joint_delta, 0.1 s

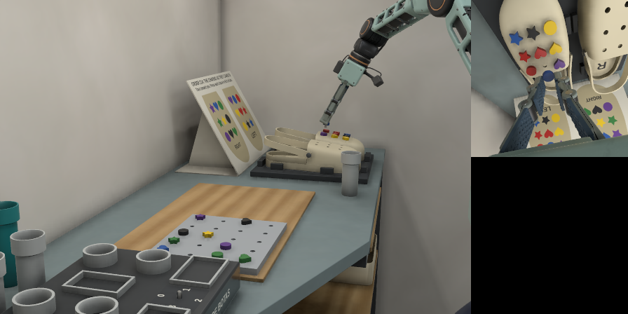R joints 59 38 2 71 25 59 -68, 473 -499 146, 46 0 -89, 0 100 0, 19. Torso joints 234. Base. Camera 258 1241 401, 27 -94 -21, -96 -28 0

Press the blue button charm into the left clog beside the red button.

R501510501504502484494490
